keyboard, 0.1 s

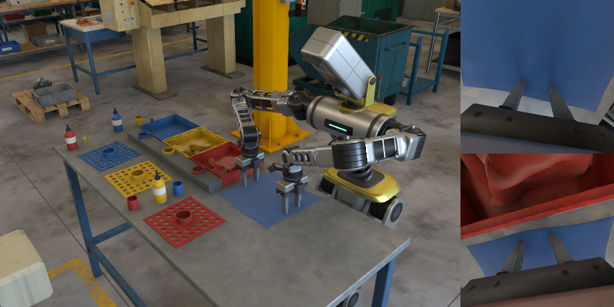R 46 891 1420, 0 100 0, 79 0 61, 50. L 186 891 1237, 0 100 0, 79 0 61, 50. Base. Camera 904, -2 47 88, 100 4 0

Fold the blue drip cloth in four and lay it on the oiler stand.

R> x4 L> x3
